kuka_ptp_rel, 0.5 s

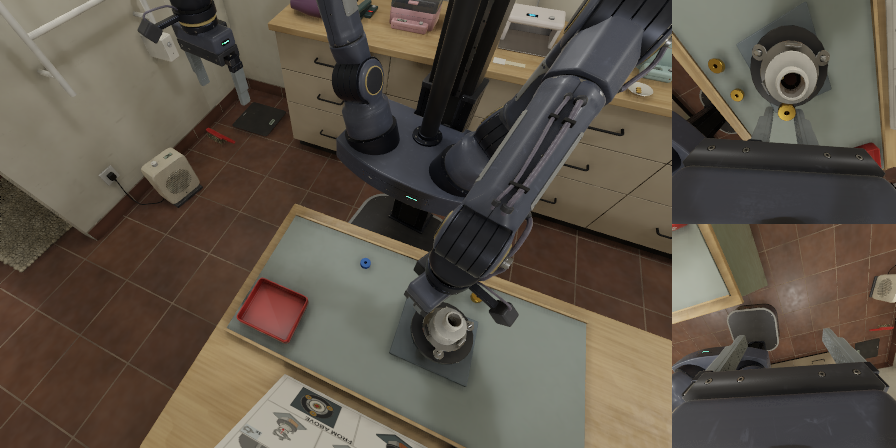R joints 8 1 6 85 -20 92 -3, 381 -337 280, 0 0 -100, 0 -100 0, 110. L joints -24 28 -26 92 -9 63 75, 483 218 110, 0 0 -100, 94 -34 0, 30. Torso joints 474. Base. Camera 722 191 662, -43 -32 -84, -57 82 -2

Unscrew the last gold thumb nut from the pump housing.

L: PTP_REL {A1 -2.16, A2 1.06, A3 0.45, A4 -0.15, A5 0.27, A6 0.01, A7 2.62}
L: GRIP(29.4)
